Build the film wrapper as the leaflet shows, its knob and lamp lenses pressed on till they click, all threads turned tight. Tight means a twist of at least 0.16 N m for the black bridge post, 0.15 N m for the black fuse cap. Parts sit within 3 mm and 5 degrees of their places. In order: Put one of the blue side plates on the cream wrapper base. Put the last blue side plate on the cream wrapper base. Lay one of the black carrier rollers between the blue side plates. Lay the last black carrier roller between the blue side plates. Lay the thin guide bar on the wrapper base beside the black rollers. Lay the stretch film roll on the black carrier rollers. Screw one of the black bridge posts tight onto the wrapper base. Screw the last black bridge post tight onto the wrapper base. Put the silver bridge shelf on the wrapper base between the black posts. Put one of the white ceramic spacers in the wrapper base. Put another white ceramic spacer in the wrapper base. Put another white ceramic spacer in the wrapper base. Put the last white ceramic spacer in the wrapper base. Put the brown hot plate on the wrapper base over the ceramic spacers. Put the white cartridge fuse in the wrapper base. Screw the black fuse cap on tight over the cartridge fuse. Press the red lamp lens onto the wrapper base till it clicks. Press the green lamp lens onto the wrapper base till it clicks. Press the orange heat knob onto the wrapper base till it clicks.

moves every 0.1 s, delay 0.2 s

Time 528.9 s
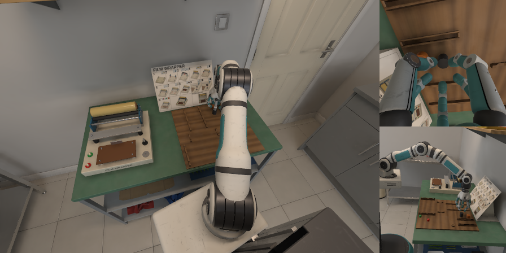C550 R542683448500600500427500432044t500470647i528491647m517524646r482524647l471490647e534576356

R500514498
R499518498
R500517499
R500516499
R500514499
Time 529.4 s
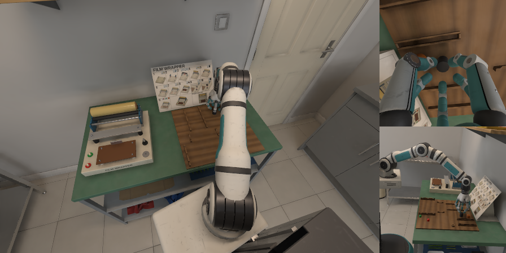C550 R542688448500600500426500432044t500470647i528491647m517524646r482524647l471490647e534578358

R500508499
hold
hold
Rt500502500i498501500m500499501r502498500l503501500
Rt500505500i494502500m498497501r504495500l506502500
Rt500505500m498496500l506502499
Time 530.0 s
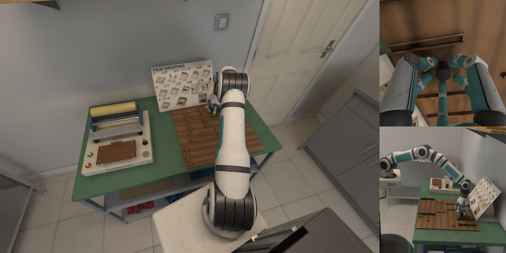C550 R542694448500600500426500432044t500470647i528491647m517524646r482524647l471490647e534581359

Rt500505500i494502499m497495499r504495499l506502499
Rt500505500i494502499m497495499r504495499l506502499
Rt500505500i495502500m497496500r504495500l505502500
Rt500505500i499500500m497497500r502498500l504502500
Rt500501500m497496501r500500499l499500500
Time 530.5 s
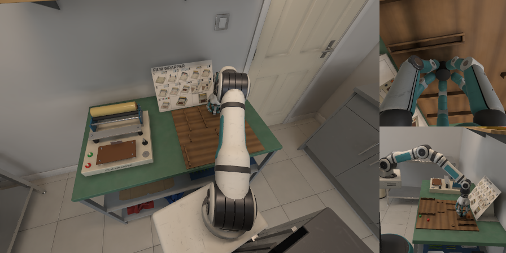C550 R542694448500600500426500432030t500477647i521493647m514519646r487518647l479493646e534581359

Rt500504498i493502497m497496498r504494497l506502497
Rt500509495i485505492m493489493r509487492l514504492
Rt500515492i478507488m489484488r514481488l521507488
Rt500515492i478507488m488484488r513481487l521507488
Ri479507488l520507488
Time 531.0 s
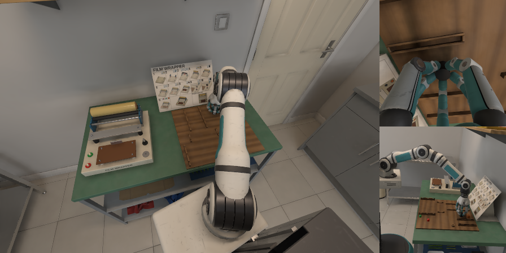C550 R542694448500600500426500432025t500479647i520494647m512517647r488517647l481494646e534581359

hold
hold
hold
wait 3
R500486499
R498473497
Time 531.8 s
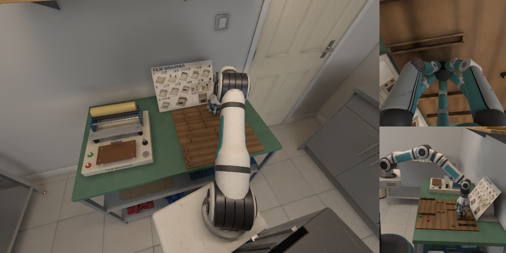C550 R542694448500600500426500432023t500480646i519494647m512516646r489516646l482494646e534581359

R489467491501496500500
R477471484500492500500
R466475478500488500500
R459479473500485500500
R456481470500484500500
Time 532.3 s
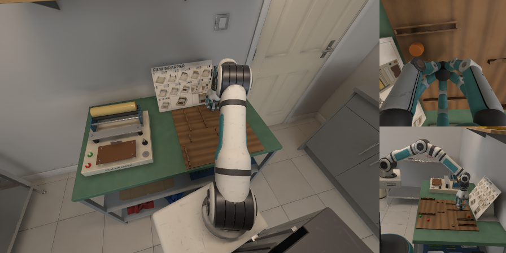C550 R536681444500600500432500427023t500480646i519494647m512516646r489516646l482494646e532572354

R456482470499485500500
R456485470499485500500
R455489471500484500500
R455492470500484500500
R455494469499485500500
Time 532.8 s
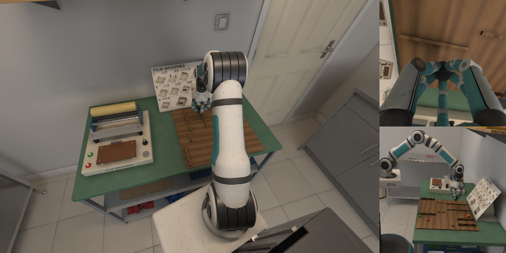C550 R513673428500600501456501410023t500480646i519494647m512516646r489516646l482494646e522557343

R455497470499485501500
R455499470500484501500
R455499470500484501500t500515492i479506488r511482488
R454499469500485500500
R455499469499485500500
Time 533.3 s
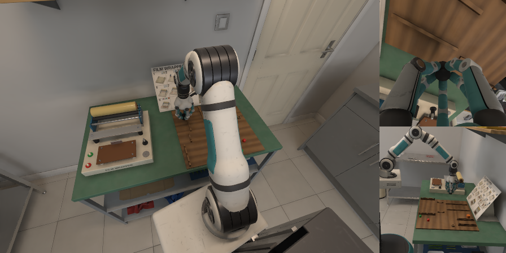C550 R488671413500600501484501401023t500480646i519494647m512516646r489516646l482494646e512550333

R455499470499485500500
R455499470500485501500
R455499470500484501500
R455499470500484501500
R456499470499485500500
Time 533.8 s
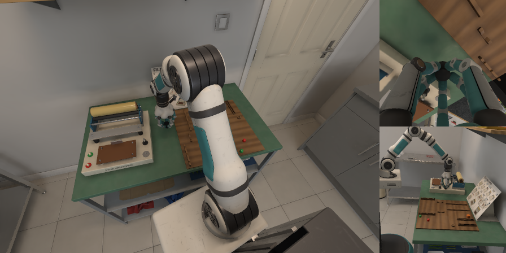C550 R463671397500600501512501401023t500480646i519494647m512516646r488516646l482494646e503547326

R456499470499485500500
R458500472500485501500
R466500477500488501500
R476499483500492501500i479505487m489484488
R488498491499496501500
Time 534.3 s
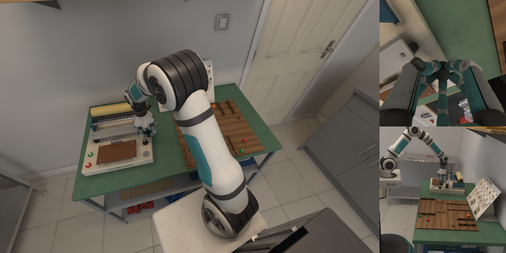C550 R440671381501600501539500408023t500480646i519494647m512516646r488516646l482494646e494547320

R497498497
hold
hold
hold
hold
R502499500
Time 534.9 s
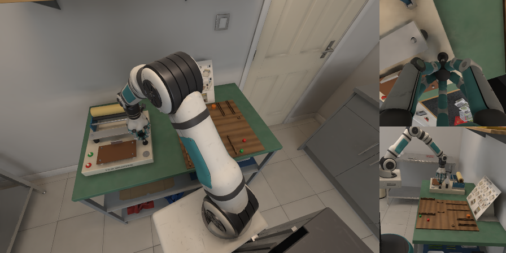C550 R435671378500600500544500410023t500480646i519494646m512516646r488516646l482494646e491547318

hold
R502499500
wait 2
R501500499
R501501499
R501502500t500515491i479505488m490484489
R501502500501499500500
R502502500
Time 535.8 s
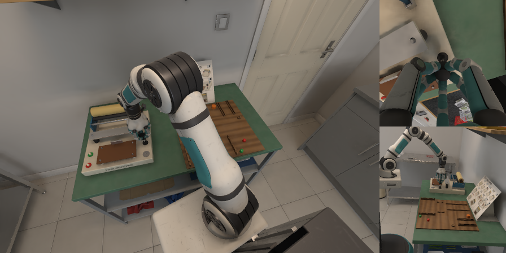C550 R435671378500600500544500410023t500480646i519494646m512516646r488516646l482494646e491548319

R502503499500500500500
R501504500
R501504500
R501504499
R502504499
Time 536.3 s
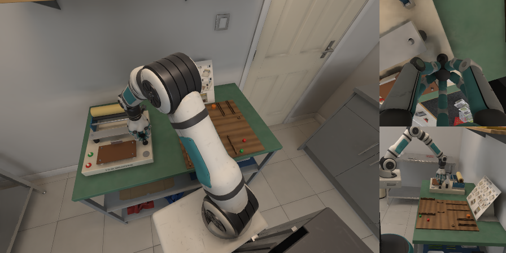C550 R435673378500600500544500410023t500480646i519494646m512516646r488516646l482494646e490548319

R501504500
R501504500
R501504500
R502504499
R502504499
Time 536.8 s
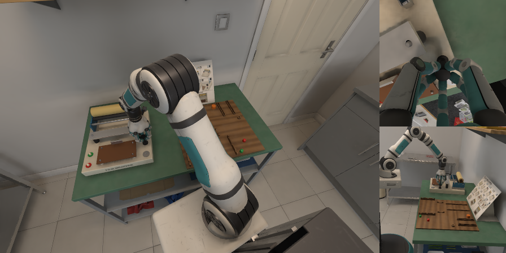C550 R435676378500600500544500410023t500480646i519494646m512516646r488516646l482494646e489550320

R501504499
R501503500
Ri479504489m488485489r510482489
hold
hold
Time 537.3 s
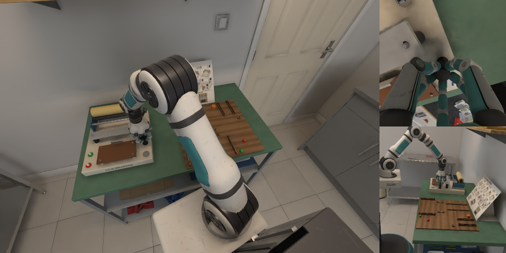C550 R435678379500600500544500410023t500480646i519494646m512515646r489516646l482494646e488550321

R501501500
R500501501
R500500500
R500500499
R500501498
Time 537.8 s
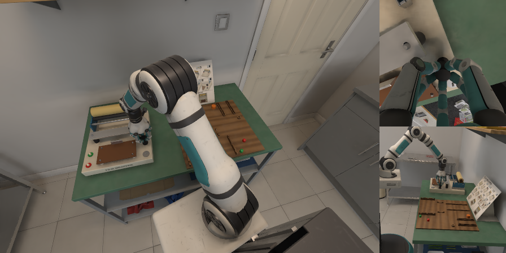C550 R435678379500600500544500410023t500480646i519493646m512516646r488516646l482494646e488551321

R501501497
R502500497
R503501497
R504501498
R504501499
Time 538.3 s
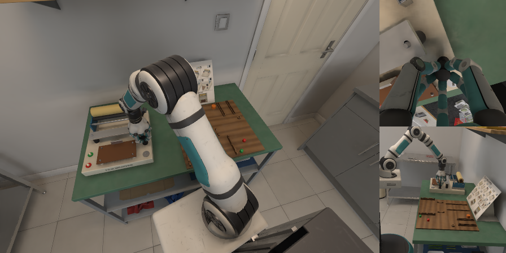C550 R435678378500600500544500410023t500480646i519493646m512515646r488515646l482494646e488550321

R503499501i479506488
R503498501
R503498502
R502498502
R501498502
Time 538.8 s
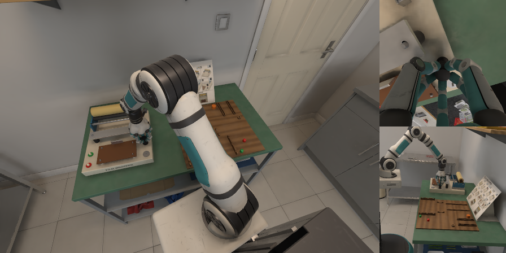C550 R436679378500600500544500410023t500480646i519493646m511516645r488515646l481493646e489550321

R500498502
R501498501
R501498500
hold
R502498500
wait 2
Ri479504488r512483489l520506488
R502499500
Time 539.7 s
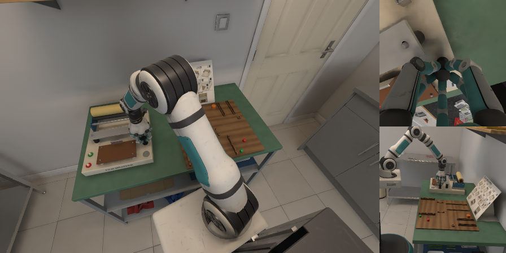C550 R435679378500600500544500410023t500480646i519494646m511516646r488516646l482493646e489550321

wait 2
R502499500500522500500
R502498500500543500500
R502498500501552500500
R502498500501554500500
R502498500500554500500
R502498500500554500500
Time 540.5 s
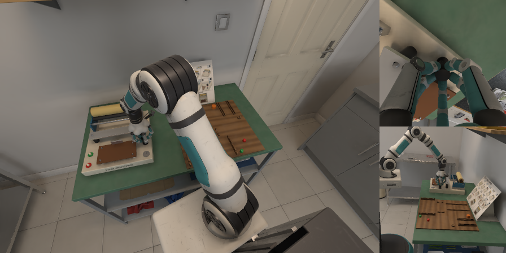C550 R435679378500600500487500401023t500480646i519494646m511516646r488516647l481493646e489550321

R502498500500554500500
R502498500500553500500
R502498500500553500500
R502498500500554500500
R502498500500554500500
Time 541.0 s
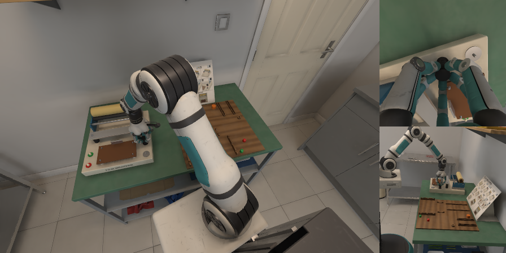C550 R435679378500600500410500456023t500480646i519494646m512516646r488516647l482494646e489550321

R502498500500553500500
R502497500500553500500
R502497500500554500500
R502497500500554500500
R502497499500553500500
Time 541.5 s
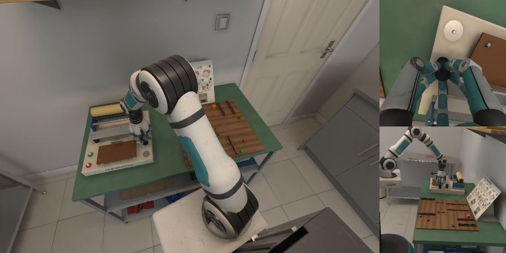C550 R435679378500600501413500550023t500480646i519494646m512516646r488516647l482494646e489550321

R502497499500553500500
R502497500500554500500
R502497500500554500500
R502497500500554501500
R502497500500553501500
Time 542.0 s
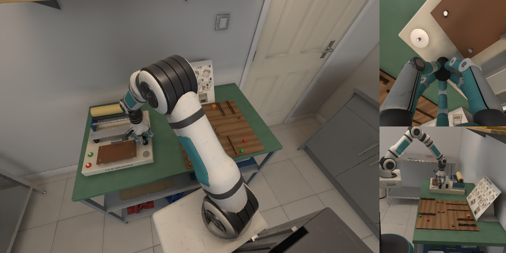C550 R435679378500600501493499600023t500480646i519493647m512516646r489516646l482494646e489550321

R501497500500553500500
R501497500500554500500
R501497500500554500500
R501497500500553501500t499513493i482505490m490487491r509485491l518506490
R501497500501553501500t500506498i492502497m496495497r504493497l508502497
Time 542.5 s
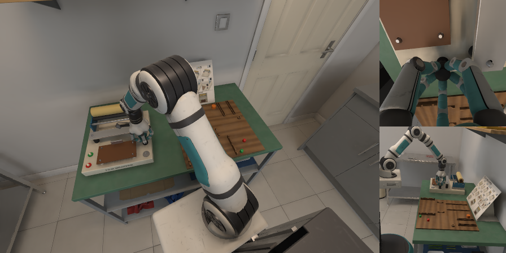C550 R435679378500600500579500561023t500480646i519493647m512515646r489516646l482493646e489551321

R501497500501553500500t500499500i500500501m501500500r501500500l500499500
R501497500500553500500i501500500r500501500l500500499
R501497500500553500500t500500499m500500499l500500499
R501496500500526500500t500500499i501500499m500501499r499500499l500500499
R501496500500484500500t500498499i502499499m501502499r499501499l499499499
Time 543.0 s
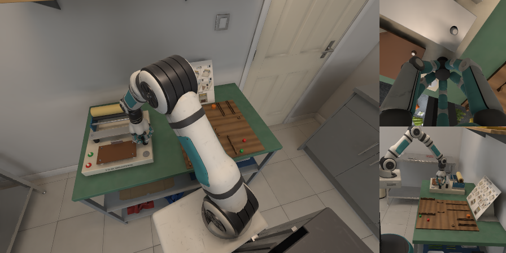C550 R435679378500600500595500469028t500478647i521492648m513517646r488518647l479493647e489550321

R502496499500456500500m501502500r499501499l499499499
R502497499500447500500r499501499
R502498499500446500500t500500501i501500500
R501498500500446500500i502500500r499502500l498500500
R501497500500446500500t500499501m500501501l498500501
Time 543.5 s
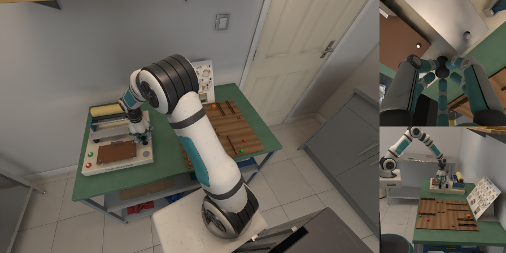C550 R435677378500600501599500514031t500476646i522492646m514519646r486519646l478492646e489550321

R501498499500447500500
R502499499499447500500m500501500
R502499500499447500500m500501500
R501499500500447500500
R501499499500446500500
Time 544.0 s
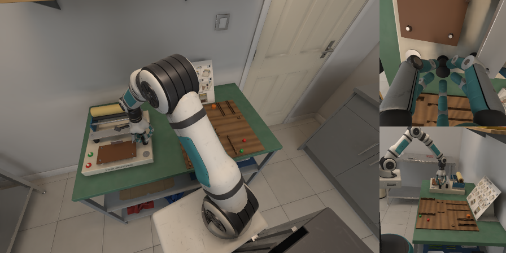C550 R435677378500600500543500590034t500475647i524492646m514520646r485521646l476492647e489550320

R501499499500446500500
R501499500500447500500
R501499500500447500500
R501499500500447500500
R502499499500447500500
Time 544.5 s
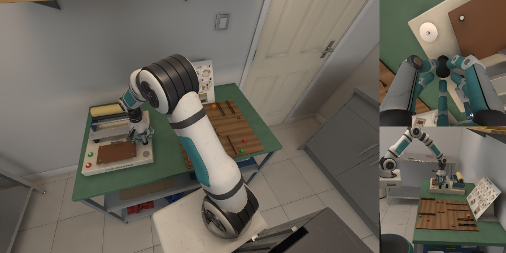C550 R435677378500600501448500586034t500475647i524492646m514520646r485521646l476492647e489550320

R502499499500446500500
R501499500500446500500
R501499500500447500500
R501499499500447500500
R501499499500447500500
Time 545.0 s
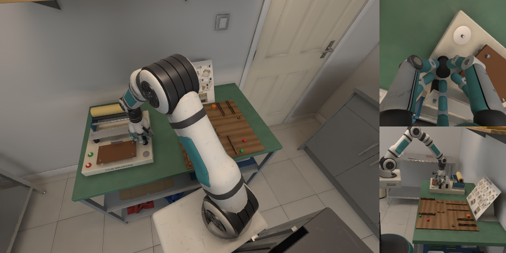C550 R435677379500600501400500504034t500475647i524492646m514520646r485521646l476492647e489550320

R501500500500447500500
R502501500500446500500
R502501499500446500500
R501501499500447500500t500504500i497501500m499498500r501498500l503501500
R501501499500447500500t500505500i496502500m498497500r502496500l505502500
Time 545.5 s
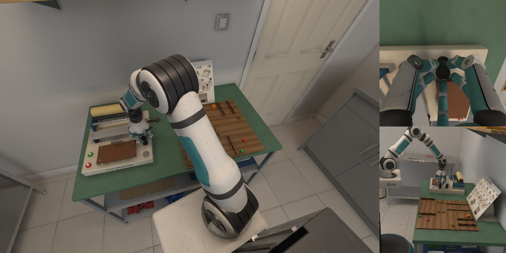C550 R435677378500600500442500419034t500475647i524492646m514520646r485521646l476492647e489550321

R501501500500447500500t500505500i496502500m498496500l505502500
R501501500500446500500t500506500i495502500m498496500r503496500l505502500
R502501499500453500500t500500499i495501500m501500500r501500500l501501499
R502500499500473500500t500503499i498500499m498498499r502498499l504502498
R502501499500491500500t500508495i490503494m493491494r507491494l512504493
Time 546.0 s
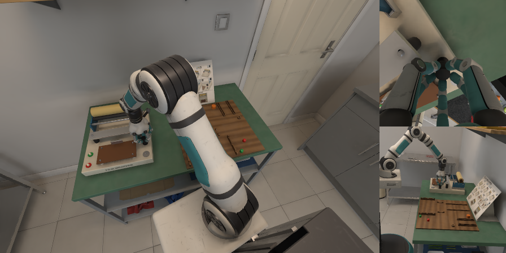C550 R435678379500600500534500406027t500480648i520494647m513518647r487518647l480493648e489550321

Rt500514493i484506490m489485491r511485490l519507490
R502500499t500516491i480507488m487482488r513482488l522508487
R502499499500507500500m488483489
R502499499500526500500t500515492i481506489
R502499499500544500500l521507488
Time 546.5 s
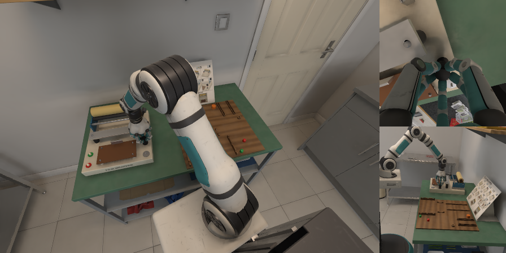C550 R435679378500600500547500412024t500481646i518494646m512516646r487516646l481493646e489550321

R502499499500553500500
R502499499500554500500
R501499499500553500500
R501499499500553500500
R501499500500554500500i482507489m487485489l521506488
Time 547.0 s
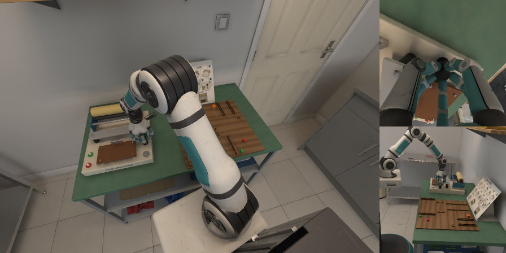C550 R435679378500600500467500406024t500481646i518494646m512516646r488517646l481494646e489550321

R501499500500554500500
R501499500500553500500
R501499500500553500500
R501499500501554500500
R501499500501554500500
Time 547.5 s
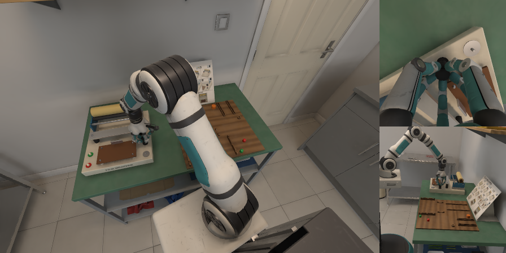C550 R435679378500600500403500475024t500481646i519494646m512516646r488517646l481494646e489550321

R501499500500553501500
R501499500500553501500
R502499500500553500500
R502499500500553500500
R502499500500554500500
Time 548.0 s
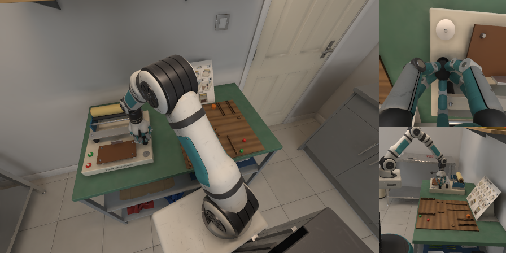C550 R435679378500600500426500567024t500481646i519494646m512516646r488517646l481494646e489550321

R502498500500554500500
R502498500500553500500m486485488r511483488l521505488
R502499500500553500500
R502498500500554500500
R502498500501554500500
